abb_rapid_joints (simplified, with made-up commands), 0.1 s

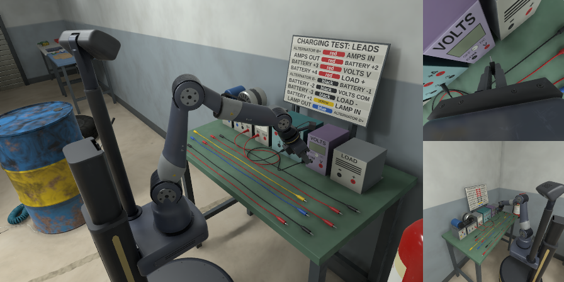R joints 24 25 86 2 39 -3, 559 -219 92, 47 -19 -86, -38 -92 -1, 11. Torso joints 398. Base. Camera -215 -815 723, 45 75 -48, 82 -56 -10
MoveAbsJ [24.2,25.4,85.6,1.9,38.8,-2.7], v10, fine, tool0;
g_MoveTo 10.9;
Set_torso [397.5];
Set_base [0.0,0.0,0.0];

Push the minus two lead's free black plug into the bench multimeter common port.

MoveAbsJ [24.1,25.8,87.4,9.2,37.4,-16.2], v300, fine, tool0;
g_MoveTo 0.0;
Set_base [0.1,0.0,0.0];
